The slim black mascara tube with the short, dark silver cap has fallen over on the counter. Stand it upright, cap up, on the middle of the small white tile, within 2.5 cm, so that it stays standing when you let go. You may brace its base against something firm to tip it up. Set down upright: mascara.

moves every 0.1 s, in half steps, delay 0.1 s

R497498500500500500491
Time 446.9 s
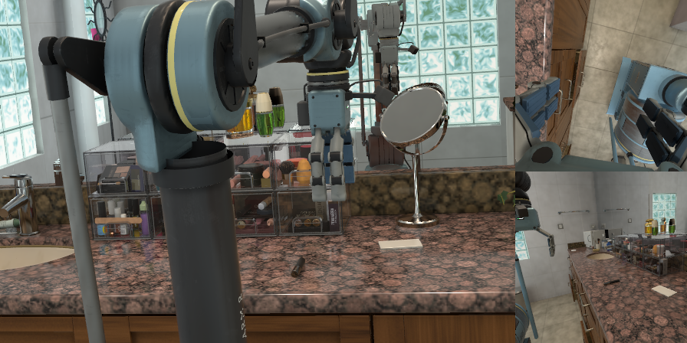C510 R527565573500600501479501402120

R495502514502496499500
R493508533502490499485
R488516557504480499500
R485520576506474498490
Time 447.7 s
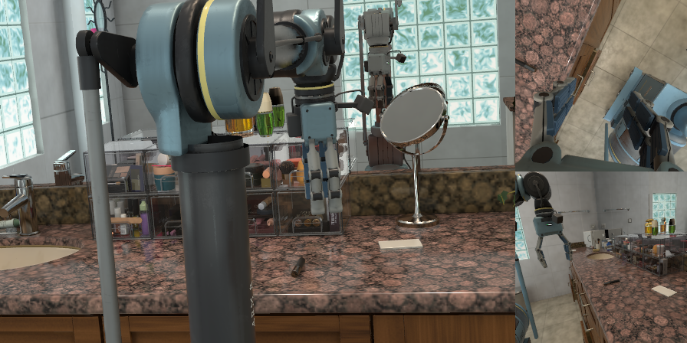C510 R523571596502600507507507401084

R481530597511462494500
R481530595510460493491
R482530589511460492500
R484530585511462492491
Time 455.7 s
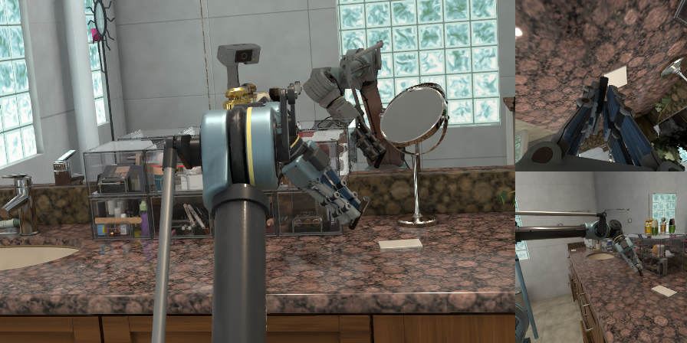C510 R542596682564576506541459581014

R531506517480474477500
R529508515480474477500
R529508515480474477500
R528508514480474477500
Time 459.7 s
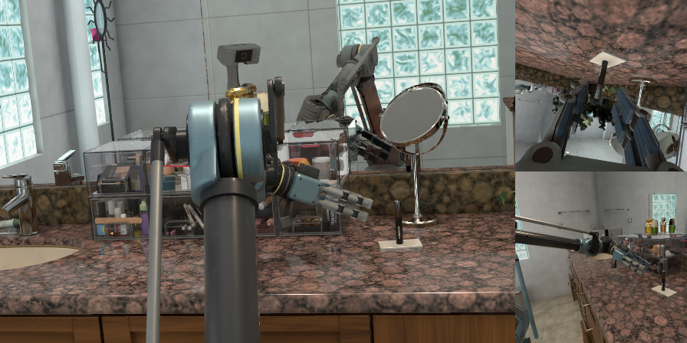C510 R545595685587542525472500596046

hold
hold
hold
R497500500
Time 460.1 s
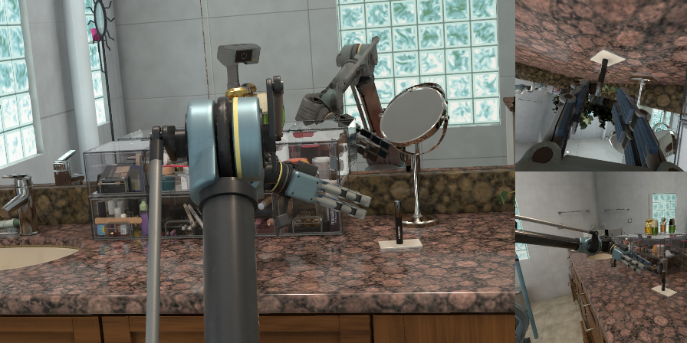C510 R545594685587542525472500596046

hold
hold
hold
hold
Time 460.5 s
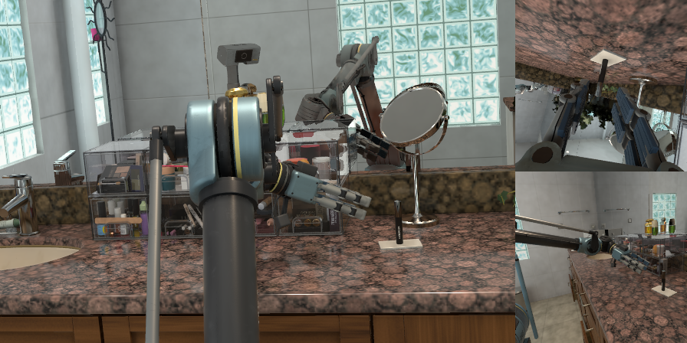C510 R544594685587542525472500596046

hold
hold
hold
hold
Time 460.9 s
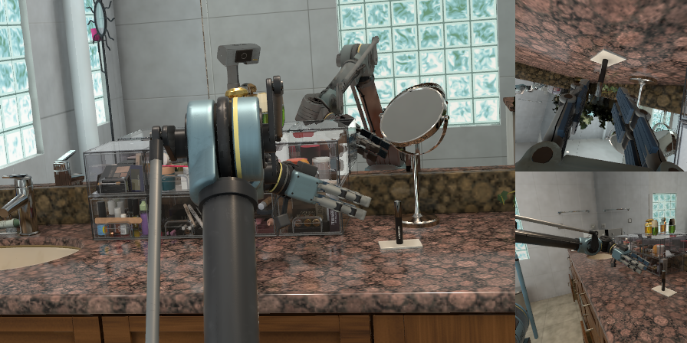C510 R544594685587542525472500596046

hold
hold
hold
hold
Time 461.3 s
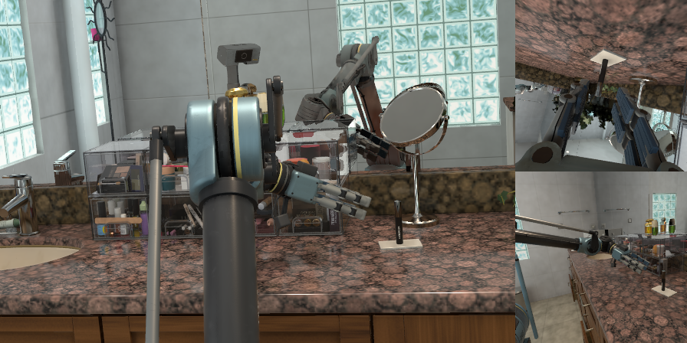C510 R544594685587542525472500596046

done
